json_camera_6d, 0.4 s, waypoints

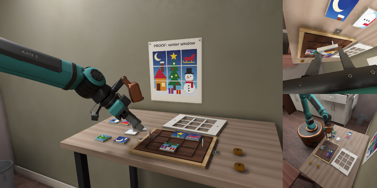R -10 108 721, 72 65 24, -16 -19 97, 47. Camera 326, -6 -98 -20
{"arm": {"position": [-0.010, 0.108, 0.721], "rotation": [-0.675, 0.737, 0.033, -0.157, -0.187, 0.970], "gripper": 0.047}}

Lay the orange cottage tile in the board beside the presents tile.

{"arm": {"position": [0.019, 0.112, 0.693], "rotation": [-0.616, 0.726, 0.306, 0.231, -0.205, 0.951], "gripper": 0.041}}
